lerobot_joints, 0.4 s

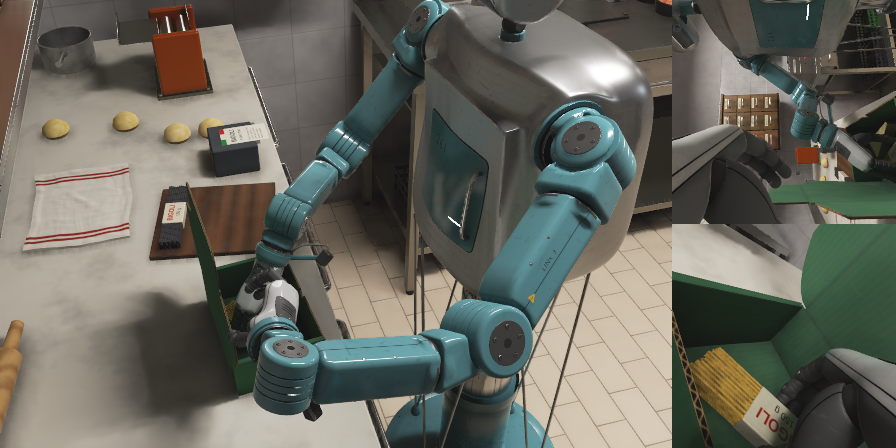R joints 38 9 -52 87 18 -67 25, 494 4 20, 0 0 -100, 88 47 0, 39, tips 15 19 124, 21 73 126, 4 73 125. L joints 58 29 -18 59 110 -100 -124, 546 195 265, 42 -70 -58, 67 67 -32, 55, tips 15 -12 124, 21 -82 126, 4 -82 125. Torso joints 423. Base. Camera 660 917 987, -26 -74 -62, -94 35 -3
{"right_j1.pos": 37.7, "right_j2.pos": 9.5, "right_j3.pos": -52.5, "right_j4.pos": 86.7, "right_j5.pos": 17.6, "right_j6.pos": -67.1, "right_j7.pos": 25.2, "right_grip.pos": 40, "right_thumb_x.pos": 14.7, "right_thumb_y.pos": 19.1, "right_thumb_z.pos": 124.2, "right_index_x.pos": 21.1, "right_index_y.pos": 72.9, "right_index_z.pos": 125.5, "right_middle_x.pos": 4.0, "right_middle_y.pos": 73.0, "right_middle_z.pos": 125.5, "left_j1.pos": 57.5, "left_j2.pos": 28.7, "left_j3.pos": -18.4, "left_j4.pos": 59.0, "left_j5.pos": 109.9, "left_j6.pos": -99.5, "left_j7.pos": -123.7, "left_grip.pos": 57, "left_thumb_x.pos": 15.3, "left_thumb_y.pos": -11.6, "left_thumb_z.pos": 124.2, "left_index_x.pos": 21.0, "left_index_y.pos": -81.8, "left_index_z.pos": 125.5, "left_middle_x.pos": 4.3, "left_middle_y.pos": -81.8, "left_middle_z.pos": 125.4, "t1.pos": 422.9, "forward.pos": 0.0, "left.pos": 0.0, "turn_left.pos": 0.0}

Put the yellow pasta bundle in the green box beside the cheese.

{"right_j1.pos": 40.5, "right_j2.pos": 9.9, "right_j3.pos": -50.6, "right_j4.pos": 94.1, "right_j5.pos": 19.8, "right_j6.pos": -76.2, "right_j7.pos": 25.8, "right_grip.pos": 50, "right_thumb_x.pos": 14.6, "right_thumb_y.pos": 13.9, "right_thumb_z.pos": 124.2, "right_index_x.pos": 21.2, "right_index_y.pos": 78.7, "right_index_z.pos": 125.3, "right_middle_x.pos": 4.0, "right_middle_y.pos": 79.1, "right_middle_z.pos": 125.3, "left_j1.pos": 63.3, "left_j2.pos": 25.6, "left_j3.pos": -20.3, "left_j4.pos": 48.1, "left_j5.pos": 107.5, "left_j6.pos": -101.0, "left_j7.pos": -128.5, "left_grip.pos": 57, "left_thumb_x.pos": 14.9, "left_thumb_y.pos": -11.5, "left_thumb_z.pos": 123.9, "left_index_x.pos": 21.0, "left_index_y.pos": -82.2, "left_index_z.pos": 125.3, "left_middle_x.pos": 4.3, "left_middle_y.pos": -81.5, "left_middle_z.pos": 125.9, "t1.pos": 422.9, "forward.pos": 0.0, "left.pos": 0.0, "turn_left.pos": 0.0}
